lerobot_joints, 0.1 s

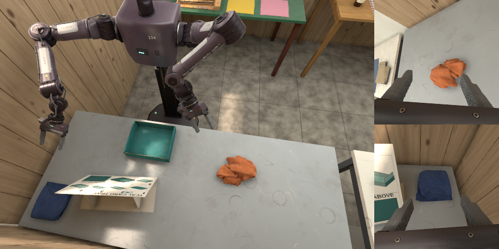R joints 106 67 -122 99 -31 -31 -73, 656 -399 308, 77 -20 -61, -6 -97 23, 79. L joints 140 34 -146 131 -80 -23 -19, 479 338 371, 54 56 -63, -1 -74 -67, 80. Torso joints 832. Base. Camera 924 355 1231, -46 -10 -88, -17 99 -3
{"right_j1.pos": 105.8, "right_j2.pos": 67.1, "right_j3.pos": -121.5, "right_j4.pos": 98.6, "right_j5.pos": -31.0, "right_j6.pos": -31.3, "right_j7.pos": -73.4, "right_grip.pos": 72, "left_j1.pos": 140.5, "left_j2.pos": 33.9, "left_j3.pos": -145.9, "left_j4.pos": 130.6, "left_j5.pos": -80.1, "left_j6.pos": -23.4, "left_j7.pos": -19.2, "left_grip.pos": 73, "t1.pos": 832.5, "forward.pos": 0.0, "left.pos": 0.0, "turn_left.pos": 0.0}

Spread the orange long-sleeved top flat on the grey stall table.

{"right_j1.pos": 105.8, "right_j2.pos": 66.9, "right_j3.pos": -121.4, "right_j4.pos": 98.8, "right_j5.pos": -31.3, "right_j6.pos": -31.6, "right_j7.pos": -73.1, "right_grip.pos": 72, "left_j1.pos": 140.6, "left_j2.pos": 34.4, "left_j3.pos": -146.3, "left_j4.pos": 130.6, "left_j5.pos": -79.8, "left_j6.pos": -23.8, "left_j7.pos": -19.7, "left_grip.pos": 73, "t1.pos": 832.4, "forward.pos": 0.0, "left.pos": 7.0, "turn_left.pos": 0.0}
